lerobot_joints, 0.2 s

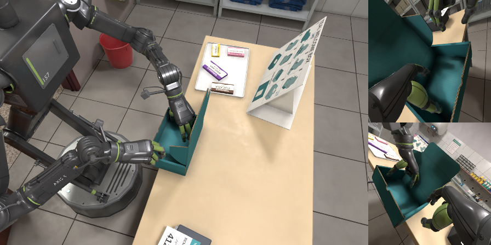R joints 32 50 -42 123 36 -54 27, 484 -139 931, 29 16 -94, 80 49 34, 43, tips 15 18 124, 23 76 126, 6 76 125, -10 40 66, -21 39 59. L joints 48 23 -52 93 46 -71 9, 524 37 868, -2 1 -100, -74 67 3, 90, tips 15 5 125, 24 -100 126, 6 -100 125, -10 -41 66, -22 -40 59. Torso joints 428. Base. Camera 706 -498 1759, -16 53 -83, 96 29 0
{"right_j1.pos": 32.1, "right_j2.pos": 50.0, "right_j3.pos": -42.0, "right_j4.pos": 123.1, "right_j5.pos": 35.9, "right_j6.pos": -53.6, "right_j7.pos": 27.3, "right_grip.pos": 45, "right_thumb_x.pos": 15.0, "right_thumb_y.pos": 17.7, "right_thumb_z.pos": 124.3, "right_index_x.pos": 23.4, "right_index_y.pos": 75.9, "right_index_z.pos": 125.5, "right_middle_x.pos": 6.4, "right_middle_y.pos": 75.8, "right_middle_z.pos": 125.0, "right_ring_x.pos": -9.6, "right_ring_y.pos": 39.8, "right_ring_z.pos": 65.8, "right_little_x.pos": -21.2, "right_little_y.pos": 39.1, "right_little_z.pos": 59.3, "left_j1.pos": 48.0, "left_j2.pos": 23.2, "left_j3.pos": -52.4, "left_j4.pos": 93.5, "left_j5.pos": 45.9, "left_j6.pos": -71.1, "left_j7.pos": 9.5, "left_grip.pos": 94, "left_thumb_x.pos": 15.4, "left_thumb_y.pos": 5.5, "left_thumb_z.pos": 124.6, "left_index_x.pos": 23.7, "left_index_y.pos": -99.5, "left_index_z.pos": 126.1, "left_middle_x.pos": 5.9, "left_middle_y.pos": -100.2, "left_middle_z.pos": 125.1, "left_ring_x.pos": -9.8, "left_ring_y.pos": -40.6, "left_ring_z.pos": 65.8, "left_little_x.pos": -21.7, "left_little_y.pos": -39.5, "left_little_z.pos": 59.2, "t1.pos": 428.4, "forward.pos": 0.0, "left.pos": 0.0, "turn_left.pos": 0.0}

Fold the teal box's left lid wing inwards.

{"right_j1.pos": 37.2, "right_j2.pos": 45.1, "right_j3.pos": -47.5, "right_j4.pos": 122.0, "right_j5.pos": 37.2, "right_j6.pos": -61.0, "right_j7.pos": 27.2, "right_grip.pos": 45, "right_thumb_x.pos": 14.6, "right_thumb_y.pos": 17.2, "right_thumb_z.pos": 124.3, "right_index_x.pos": 23.4, "right_index_y.pos": 75.7, "right_index_z.pos": 125.5, "right_middle_x.pos": 6.3, "right_middle_y.pos": 75.9, "right_middle_z.pos": 125.1, "right_ring_x.pos": -9.7, "right_ring_y.pos": 39.8, "right_ring_z.pos": 65.8, "right_little_x.pos": -21.0, "right_little_y.pos": 39.1, "right_little_z.pos": 59.3, "left_j1.pos": 51.3, "left_j2.pos": 24.0, "left_j3.pos": -50.6, "left_j4.pos": 95.3, "left_j5.pos": 49.1, "left_j6.pos": -75.6, "left_j7.pos": 9.8, "left_grip.pos": 72, "left_thumb_x.pos": 15.3, "left_thumb_y.pos": -5.6, "left_thumb_z.pos": 124.4, "left_index_x.pos": 23.7, "left_index_y.pos": -89.5, "left_index_z.pos": 125.1, "left_middle_x.pos": 5.9, "left_middle_y.pos": -88.8, "left_middle_z.pos": 125.0, "left_ring_x.pos": -9.8, "left_ring_y.pos": -40.6, "left_ring_z.pos": 66.4, "left_little_x.pos": -21.4, "left_little_y.pos": -39.6, "left_little_z.pos": 58.6, "t1.pos": 428.1, "forward.pos": -0.1, "left.pos": 0.0, "turn_left.pos": 0.0}
